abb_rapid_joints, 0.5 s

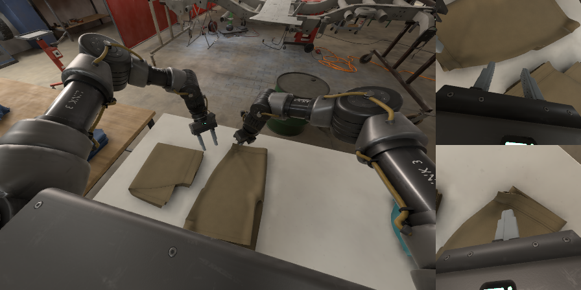R joints 90 -1 -112 72 -56 -1 -60, 598 24 92, 18 18 -97, 70 -71 0, 0. L joints 99 24 -127 84 -46 45 -159, 507 160 140, -41 -40 -82, -70 71 0, 50. Torso joints 796. Base. Head 15 52. Camera 123 19 665, 59 16 -79, 26 -97 0
T_ROB_R: MoveAbsJ [89.8,-1.0,-112.0,71.6,-55.9,-0.8,-59.9], vmax, fine, tool0;
T_ROB_R: g_MoveTo 0.0;
T_ROB_L: MoveAbsJ [99.2,24.2,-126.9,83.6,-45.9,45.3,-159.4], vmax, fine, tool0;
T_ROB_L: g_MoveTo 50.1;
Set_torso [796.1];
Set_base [0.0,0.0,0.0];
Set_head [15.0,52.1];

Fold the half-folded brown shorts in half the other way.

T_ROB_R: MoveAbsJ [89.8,-1.3,-112.0,71.4,-56.0,-0.7,-59.8], vmax, fine, tool0;
T_ROB_L: MoveAbsJ [99.2,24.5,-127.0,84.0,-45.9,45.1,-159.4], vmax, fine, tool0;
Set_base [5.9,-0.1,-2.9];
